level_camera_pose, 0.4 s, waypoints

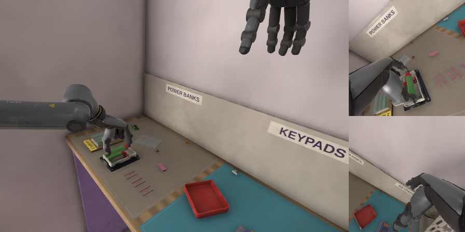R 167 16 369, 0 100 0, 79 0 62, 96, tips 17 -13 122, 29 106 124, 6 107 125, -18 107 121. L -173 385 553, 0 100 -1, -62 0 -79, 39, tips 17 -10 123, 27 -85 125, 6 -45 64, -14 -43 57. Camera 457, 3 42 91, 100 -7 0
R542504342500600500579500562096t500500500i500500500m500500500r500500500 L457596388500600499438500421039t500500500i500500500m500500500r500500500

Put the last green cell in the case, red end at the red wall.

L457603388500600499437499422023t502487499i499512499
